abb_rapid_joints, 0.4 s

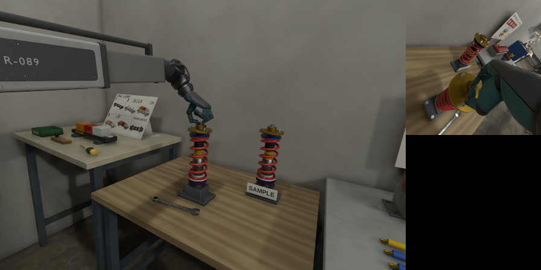R joints 4 94 200 -33 -78 67, 780 -147 317, 0 2 -100, 36 -93 -1, 0, tips 18 34 104, 19 61 104, 7 32 70, -8 29 64, -17 31 56. Torso joints 690. Camera 48 -447 454, 91 35 -22, 37 -93 5
MoveAbsJ [4.4,94.1,200.1,-32.8,-78.4,66.8], vmax, fine, tool0;
g_MoveTo 0.0;
Set_thumb [18.3,34.2,103.7];
Set_index [18.6,61.3,104.1];
Set_middle [6.9,32.3,70.2];
Set_ring [-7.9,28.9,64.1];
Set_little [-17.0,31.3,56.3];
Set_torso [690.1];

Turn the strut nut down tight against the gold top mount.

MoveAbsJ [3.0,93.4,290.6,-34.9,-107.1,107.7], vmax, fine, tool0;
Set_thumb [18.7,39.4,100.3];
Set_index [19.8,54.3,101.0];
Set_middle [6.9,32.6,69.9];
Set_ring [-8.1,29.3,62.4];
Set_little [-16.6,31.3,57.1];
